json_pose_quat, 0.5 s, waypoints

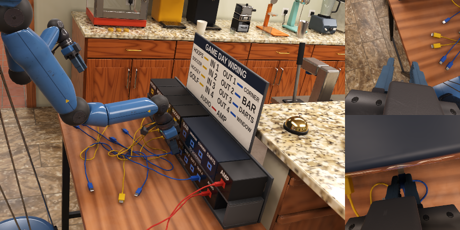R 660 -129 865, 42 0 -91, 0 -100 0, 14. L 380 440 993, 52 -29 -80, -46 -89 2, 34. Base. Camera 82 -1300 1662, 38 81 -44, 92 -36 14
{"right": {"position": [0.660, -0.129, 0.865], "rotation": [0.000, 0.977, 0.001, 0.212], "gripper": 0.014}, "left": {"position": [0.380, 0.440, 0.993], "rotation": [0.084, 0.924, -0.219, 0.301], "gripper": 0.034}, "base": [0.000, 0.000, 0.000]}

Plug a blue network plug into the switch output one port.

{"right": {"position": [0.682, -0.130, 0.864], "rotation": [-0.001, 0.975, 0.002, 0.223], "gripper": 0.000}, "left": {"position": [0.383, 0.439, 0.992], "rotation": [0.084, 0.925, -0.219, 0.299]}}
